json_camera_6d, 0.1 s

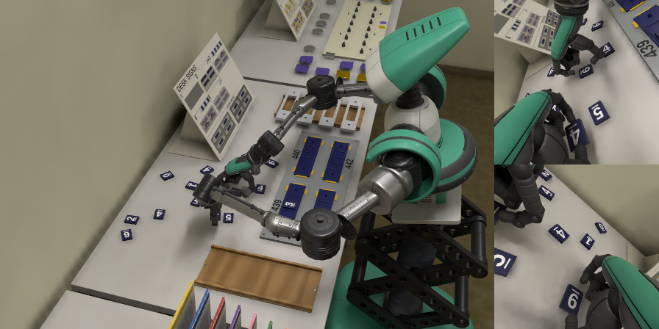R -33 82 1892, 1 79 62, -96 -17 23, 30, tips 16 15 107, 16 78 107, 6 43 74, -10 40 66, -21 39 59. L -92 152 1753, -1 79 62, 0 62 -79, 20, tips 17 -22 107, 18 -70 107, 6 -45 63, -10 -42 56, -22 -42 51. Base. Camera 2023, 0 -79 -62
{"right": {"position": [-0.033, 0.082, 1.892], "rotation": [-0.287, 0.595, -0.751, -0.958, -0.171, 0.230], "gripper": 0.030, "thumb": [0.016, 0.015, 0.107], "index": [0.016, 0.078, 0.107], "middle": [0.006, 0.043, 0.074], "ring": [-0.010, 0.040, 0.066], "little": [-0.021, 0.039, 0.059]}, "left": {"position": [-0.092, 0.152, 1.753], "rotation": [1.000, 0.006, 0.007, 0.001, 0.618, -0.786], "gripper": 0.020, "thumb": [0.017, -0.022, 0.107], "index": [0.018, -0.070, 0.107], "middle": [0.006, -0.045, 0.063], "ring": [-0.010, -0.042, 0.056], "little": [-0.022, -0.042, 0.051]}, "base": [0.000, 0.000, 0.000]}

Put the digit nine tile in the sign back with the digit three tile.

{"right": {"position": [-0.033, 0.083, 1.892], "rotation": [-0.287, 0.595, -0.751, -0.958, -0.173, 0.229], "gripper": 0.030, "thumb": [0.016, 0.015, 0.107], "index": [0.016, 0.078, 0.107], "middle": [0.006, 0.043, 0.074], "ring": [-0.010, 0.040, 0.066], "little": [-0.021, 0.040, 0.059]}, "left": {"position": [-0.086, 0.153, 1.754], "rotation": [0.998, 0.046, -0.052, -0.069, 0.618, -0.783], "gripper": 0.005, "thumb": [0.017, -0.030, 0.104], "index": [0.019, -0.061, 0.104], "middle": [0.006, -0.045, 0.063], "ring": [-0.010, -0.042, 0.057], "little": [-0.021, -0.042, 0.051]}, "base": [0.000, 0.000, 0.000]}
